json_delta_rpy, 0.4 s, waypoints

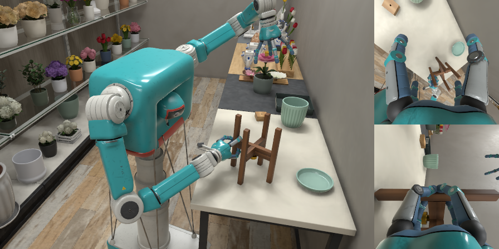R 350 83 118, 25 97 0, 67 -18 72, 25, tips 0 -7 121, 7 0 123, 0 32 122, -31 0 122. L 423 315 415, 30 2 -95, 89 34 29, 126, tips 0 73 123, 73 0 123, 0 -73 123, -72 0 124. Base. Camera 602 -942 763, -36 80 -48, 91 41 1

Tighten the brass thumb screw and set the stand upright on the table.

{"right": {"position": {"x": -0.3, "y": 0.2, "z": -0.3}, "grip": 0.19, "thumb": {"thumb_x": 0.0, "thumb_y": -1.7, "thumb_z": 0.1}, "index": {"index_x": 1.5, "index_y": 0.0, "index_z": 0.0}, "middle": {"middle_x": 0.0, "middle_y": 0.6, "middle_z": 0.6}, "ring": {"ring_x": -0.8, "ring_y": 0.0, "ring_z": 0.7}}, "left": {"position": {"x": 0.1, "y": 0.0, "z": 0.1}, "thumb": {"thumb_x": 0.0, "thumb_y": -0.1, "thumb_z": 0.0}, "index": {"index_x": 0.1, "index_y": 0.0, "index_z": 0.2}, "middle": {"middle_x": 0.0, "middle_y": 0.7, "middle_z": 0.2}, "ring": {"ring_x": 0.1, "ring_y": 0.0, "ring_z": 0.1}}}
